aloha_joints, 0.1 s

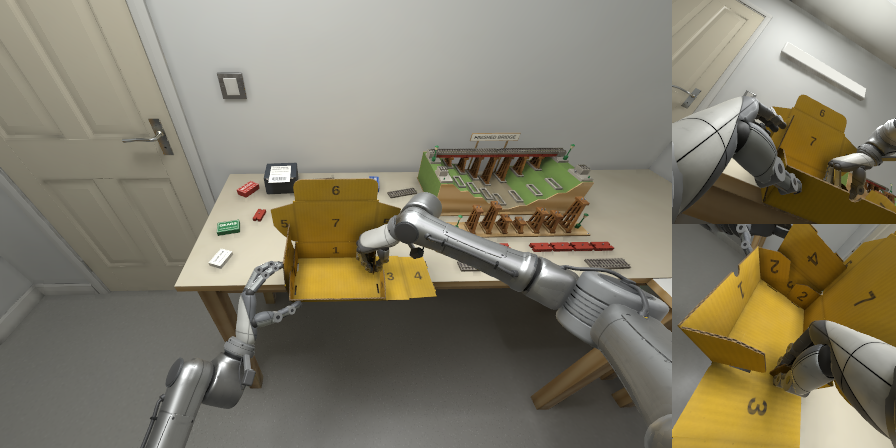R joints 47 41 -53 97 71 -61 -24, 648 -116 868, 5 -8 -100, 23 97 -7, 0, tips 17 40 134, 23 53 134, 6 55 135, -11 56 131. L joints -11 10 -7 110 140 -20 -73, 540 103 930, 61 -79 -4, -61 -44 -66, 87, tips 11 -2 135, 24 -103 136, 6 -107 135, -11 -104 131. Torso joints 773. Base. Camera 136 -1 1480, 75 -2 -66, -2 -100 0
[-0.190, 0.175, -0.121, 1.927, 2.445, -0.357, -1.276, 0.84, 0.011, -0.002, 0.135, 0.024, -0.103, 0.136, 0.006, -0.107, 0.135, -0.011, -0.104, 0.131, 0.828, 0.715, -0.926, 1.691, 1.241, -1.065, -0.423, 0.00, 0.017, 0.040, 0.134, 0.023, 0.053, 0.134, 0.006, 0.055, 0.135, -0.011, 0.056, 0.131, 0.773, 0.000, 0.000, 0.000]

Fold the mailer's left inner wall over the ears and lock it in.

[-0.187, 0.168, -0.119, 1.928, 2.438, -0.354, -1.286, 0.80, 0.010, -0.005, 0.135, 0.025, -0.101, 0.136, 0.006, -0.105, 0.135, -0.011, -0.102, 0.131, 0.822, 0.709, -0.932, 1.673, 1.239, -1.059, -0.430, 0.00, 0.020, 0.067, 0.123, 0.022, 0.041, 0.129, 0.006, 0.048, 0.131, -0.011, 0.053, 0.130, 0.773, 0.000, 0.000, 0.000]
